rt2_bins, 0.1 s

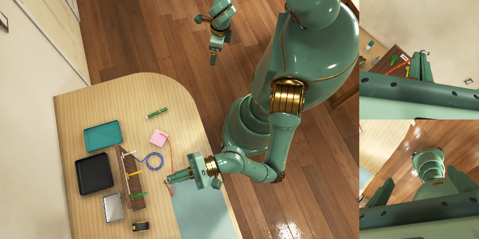R 342 65 383, 0 0 -100, 0 -100 0, 110. L 371 601 405, 84 54 -6, 47 -68 57, 1. Base. Camera 283 665 1229, 14 -31 -94, -96 -27 -5

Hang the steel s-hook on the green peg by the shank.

0 128 128 128 128 128 128 0 132 130 108 128 128 128 255 128 128 128
